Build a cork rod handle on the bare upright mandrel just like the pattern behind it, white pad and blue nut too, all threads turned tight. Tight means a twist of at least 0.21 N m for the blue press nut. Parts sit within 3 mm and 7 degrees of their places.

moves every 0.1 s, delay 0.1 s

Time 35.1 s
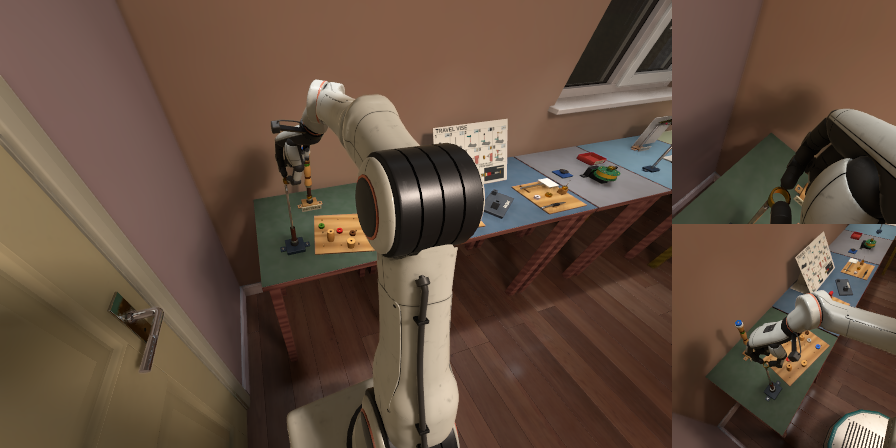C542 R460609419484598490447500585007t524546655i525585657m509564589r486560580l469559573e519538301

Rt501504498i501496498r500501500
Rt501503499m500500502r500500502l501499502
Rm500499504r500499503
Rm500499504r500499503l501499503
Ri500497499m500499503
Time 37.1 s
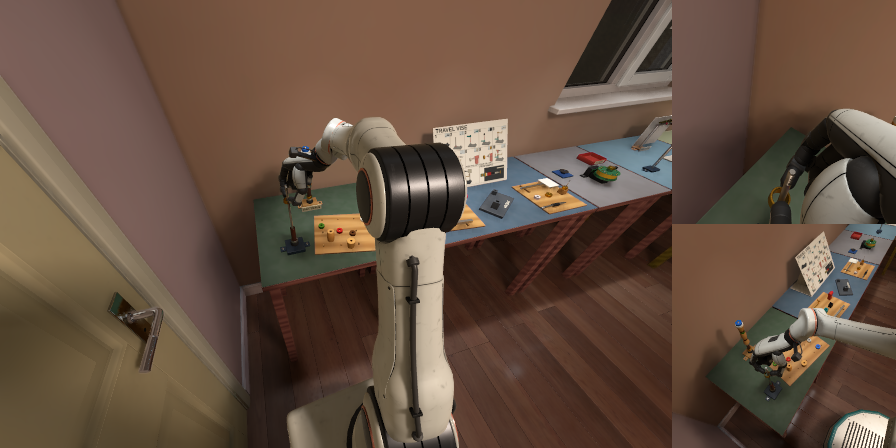C542 R459630419468593479446501584007t524546655i525585657m509564591r486560581l469559574e520542310

R502542499
R501535499
R501528499
R501520499
R501511500
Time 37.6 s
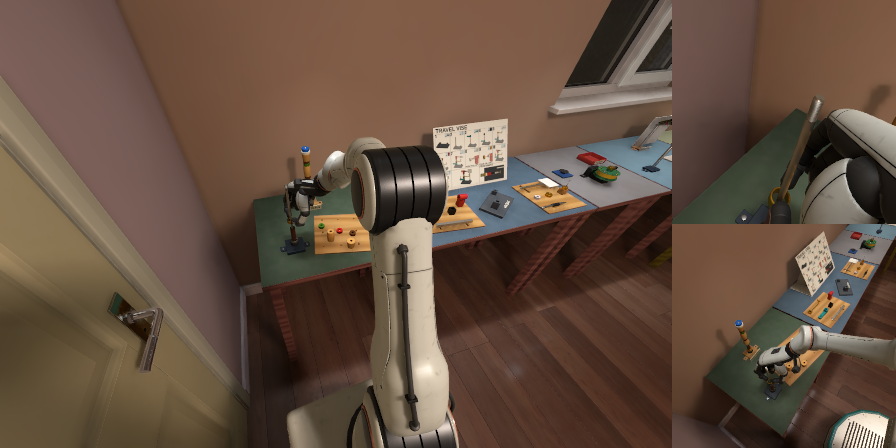C542 R459651419468593479446501584007t524546655i525585657m509564589r486561580l469559573e519546317

R500504499
Rt500505498i501495498
R500499499t500503498i501496498m500500501r500500501l501500501
Rm500499503r500499502l501499502
Rm500499504r500499503l501499503
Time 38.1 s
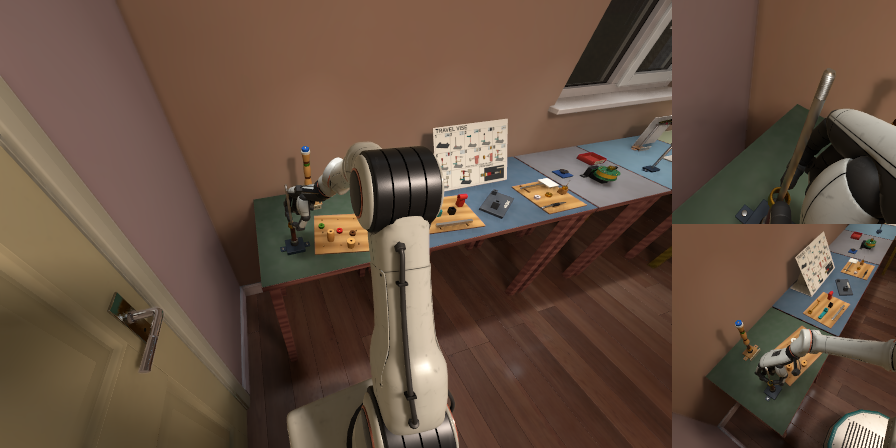C542 R459655419468593479446501584007t524546655i525585657m509564590r486561580l469559573e518546318

Rl501499502
hold
R500498500
Rm500500501r500500501l501500501
hold
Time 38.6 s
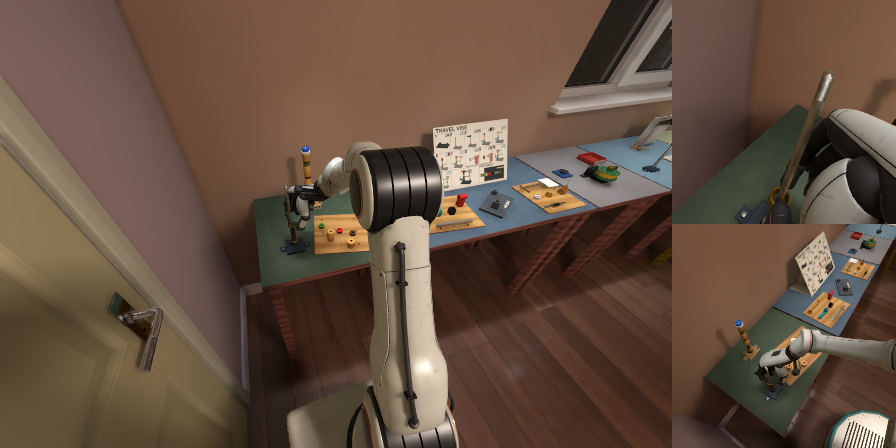C542 R459655419468593479447501584007t524545654i525584657m509563594r486560583l469558575e518546318

hold
R501501499
R501503498
R502504498
R501504499
R501504499
